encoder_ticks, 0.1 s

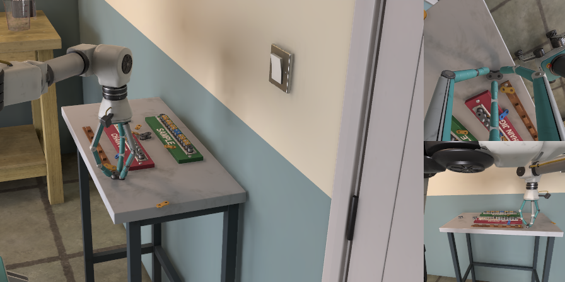R joints 87 86 -90 130 86 -86 -74, 415 -417 24, 0 0 -100, -47 88 0, 28, tips 0 -19 200, 18 10 200, -18 11 200. Torso joints 342. Base. Camera 13 -1834 756, 39 83 -40, 91 -41 3
3038,3030,1022,3525,3025,1068,1200,28,0,-19,200,18,10,200,-18,11,200,342,0,0,2048

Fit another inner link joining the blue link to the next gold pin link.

3029,3029,1016,3524,3015,1079,1201,17,0,-13,200,13,7,200,-13,8,200,342,0,0,2048
